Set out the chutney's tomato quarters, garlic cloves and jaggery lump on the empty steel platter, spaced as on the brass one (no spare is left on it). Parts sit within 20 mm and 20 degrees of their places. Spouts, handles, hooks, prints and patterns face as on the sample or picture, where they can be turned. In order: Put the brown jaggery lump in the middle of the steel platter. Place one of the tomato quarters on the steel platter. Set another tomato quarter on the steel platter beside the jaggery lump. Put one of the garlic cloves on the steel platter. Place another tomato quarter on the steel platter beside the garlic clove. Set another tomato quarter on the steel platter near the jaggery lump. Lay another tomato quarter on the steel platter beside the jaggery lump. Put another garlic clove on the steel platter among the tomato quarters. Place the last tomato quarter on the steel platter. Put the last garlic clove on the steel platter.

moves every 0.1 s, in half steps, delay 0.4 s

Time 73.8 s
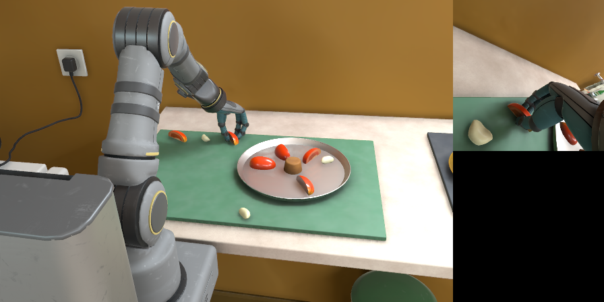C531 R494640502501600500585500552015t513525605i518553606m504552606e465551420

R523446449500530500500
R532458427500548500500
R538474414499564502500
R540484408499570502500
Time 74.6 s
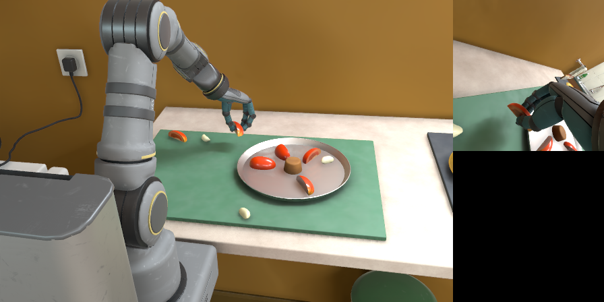C531 R499628490500600500595500530014t513525605i518552606m504552606e463545411

R541504406497572500500
R542508409500570500500
R539518412500564500500
R537526418500554500500
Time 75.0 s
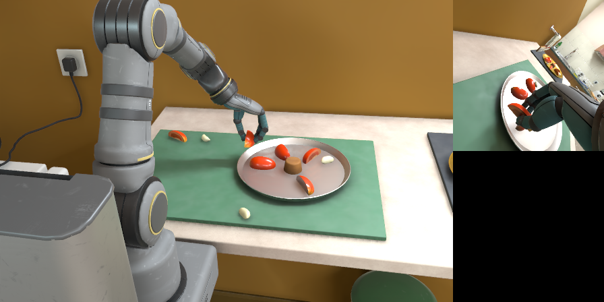C531 R506627474500600501599500487014t513525605i518552606m504552606e463543407

R527538439497536500500
R517546462497518500500
R509546484
R505538494e514508512
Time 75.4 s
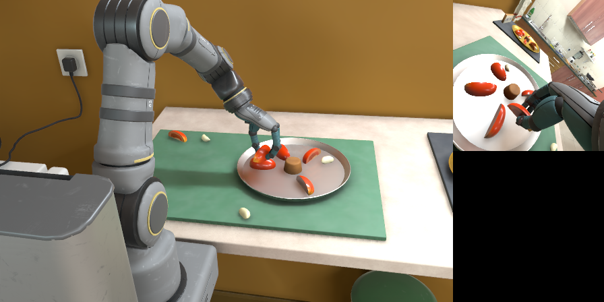C531 R513628458500600501585500447014t513525605i518552606m504552606e464543405

R501522498e510504506
hold
hold
hold
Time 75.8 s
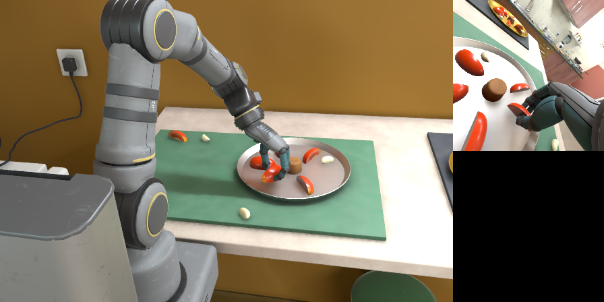C531 R516636449500600500575500434014t513525605i518552606m504552606e466544407

R502502501t500505499m500497499
Rt500502500i500499500m500499500
Rt500499500i500501500m500501500
Rt500499500i500502500m500502500
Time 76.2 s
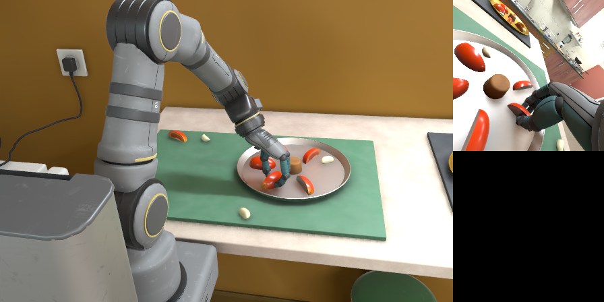C531 R517639449500600500575500434014t513525605i518552606m504552606e467545408

R500502500t500499500i500502500m500502500
R500500500t500498500i500503500m500503500
R500486500t500495500i500505500m500506500
R499470504t500490499i500509500m500510500
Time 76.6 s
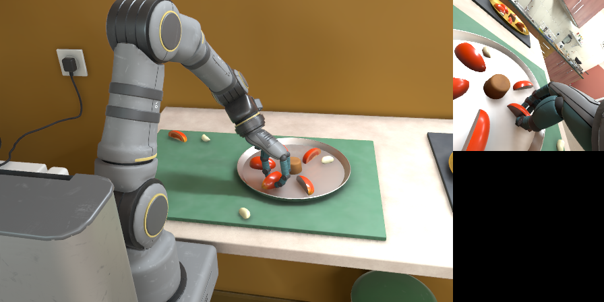C531 R517639449500600499575500434017t513524606i518553606m504552606e467545408

R491454513500498500500i500509499m500510499
R481448528500490500500
R461454554500472500500t500498500
R445464576500452500500i499501500m500501500
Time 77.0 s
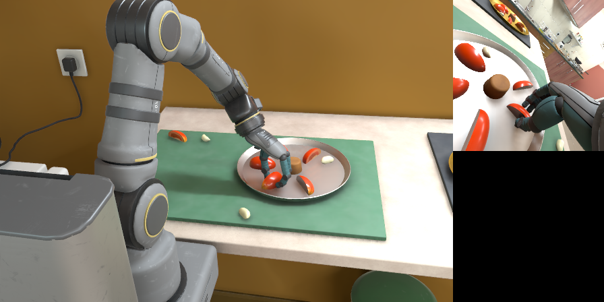C531 R517638449500600499575500434024t513520606i518557606m504557606e467545408

R433480593500436500500
R428490599500428500500
R426496600502426501500
R426498600502428501500
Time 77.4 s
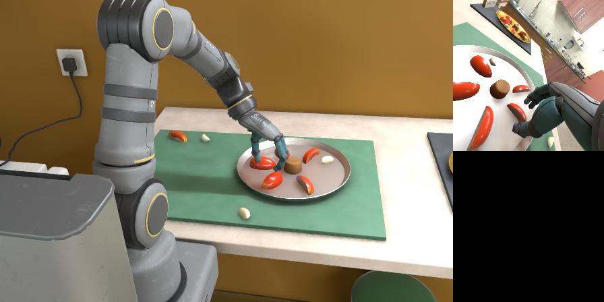C531 R512629455500600500581500442040t513513605i518565605m504565605e465543405

R426500600502428501500
R426500600500428500500
R429502597500430500500
R433504593500434500500
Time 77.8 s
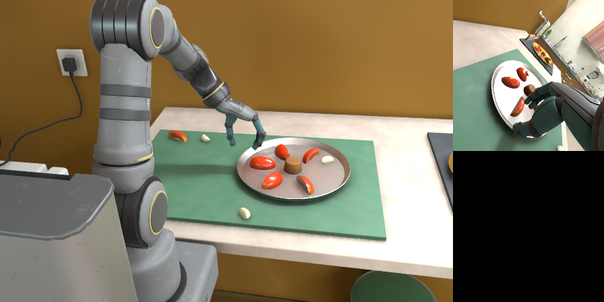C531 R500627472500600500598500481040t513513605i517565605m504565605e462543406

R441506581502444501500
R451506569502456501500
R464506551502474501500
R476504534502486501500
